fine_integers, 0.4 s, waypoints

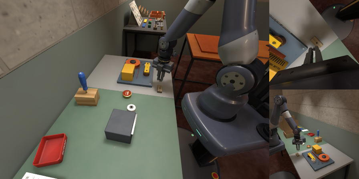R 217 -276 86, -1 1 -100, -69 73 1, 10. Base. Camera 485 276 534, -15 -72 -68, -98 17 3
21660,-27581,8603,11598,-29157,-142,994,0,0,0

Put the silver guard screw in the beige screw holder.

21234,-25496,5226,8731,-30136,-126,785,-5,-3,0
